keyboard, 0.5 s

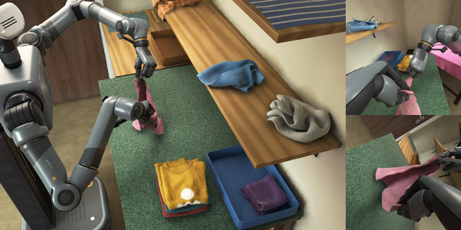R -107 906 937, 45 89 9, -13 -3 99, 0, tips 16 38 124, 24 51 125, 6 45 64, -14 43 57. L -152 797 1078, -30 89 -35, -73 2 69, 0, tips 14 -37 124, 24 -50 125, 6 -45 64, -14 -43 56. Base. Camera 1070, -1 68 73, 100 2 0

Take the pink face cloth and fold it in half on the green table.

R> a3 r39 s2 k2 q2 j9 L> a9 r4 w17 i5 e9 l7
